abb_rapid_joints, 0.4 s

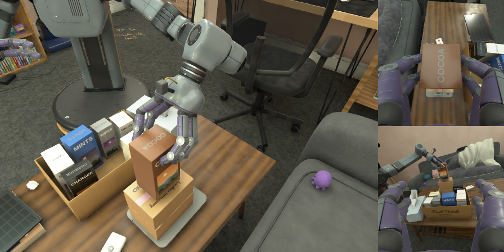R joints -11 36 4 130 -86 42 -126, 544 -73 343, 58 81 -7, 79 -58 -22, 151, tips 22 -87 176, 22 87 176, -22 87 176, -22 -87 176. L joints 75 37 -34 33 -102 82 -150, 882 384 312, 45 -47 -76, -72 -70 0, 75, tips 22 47 176, 22 -47 176, -22 -47 176, -22 47 176. Torso joints 292. Camera 1269 421 755, -72 7 -70, 8 100 2
T_ROB_R: MoveAbsJ [-11.3,35.9,4.2,130.1,-85.9,42.5,-125.6], vmax, fine, tool0;
T_ROB_R: g_MoveTo 151.3;
T_ROB_R: Set_thumb [22.1,-87.4,176.0];
T_ROB_R: Set_index [22.1,87.2,176.1];
T_ROB_R: Set_middle [-22.1,87.2,176.1];
T_ROB_R: Set_ring [-22.1,-87.2,176.1];
T_ROB_L: MoveAbsJ [75.4,36.9,-33.8,33.0,-101.9,82.3,-149.5], vmax, fine, tool0;
T_ROB_L: g_MoveTo 74.7;
T_ROB_L: Set_thumb [22.1,46.8,175.9];
T_ROB_L: Set_index [22.1,-47.1,176.0];
T_ROB_L: Set_middle [-22.1,-47.1,176.3];
T_ROB_L: Set_ring [-22.1,46.7,175.9];
Set_torso [292.1];

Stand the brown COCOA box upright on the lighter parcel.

T_ROB_L: MoveAbsJ [75.0,37.0,-33.8,33.4,-101.8,82.0,-149.4], vmax, fine, tool0;
T_ROB_L: g_MoveTo 59.7;
T_ROB_L: Set_thumb [22.1,42.9,175.4];
T_ROB_L: Set_index [22.1,-39.0,175.3];
T_ROB_L: Set_middle [-22.1,-39.4,175.6];
T_ROB_L: Set_ring [-22.1,37.8,175.0];
